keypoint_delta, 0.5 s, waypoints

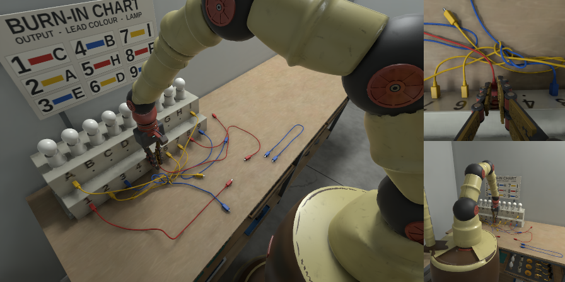R -196 638 532, 2 100 -2, -65 -1 -76, 12. Base. Camera 688, 2 70 72, 100 -2 0

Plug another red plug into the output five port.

R504502496511500509495500491 B500500500
